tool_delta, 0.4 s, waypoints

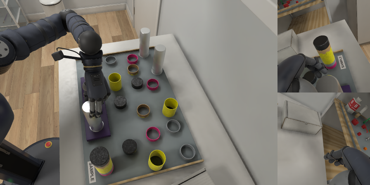R -158 519 -69, 0 100 0, 98 0 -22, 96, tips 15 -12 123, 21 106 124, 4 106 125, -13 107 122, -28 104 102. L -161 576 332, -27 95 -14, -46 0 89, 58, tips 16 -10 124, 24 -83 126, 6 -83 125, -10 -42 57, -22 -41 52. Base. Camera 772, 2 83 56, 100 -2 0

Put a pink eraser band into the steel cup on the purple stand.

R500500500 L468467456500505500510t500504500i500495500m500494500r500502508l501503506 B500500500
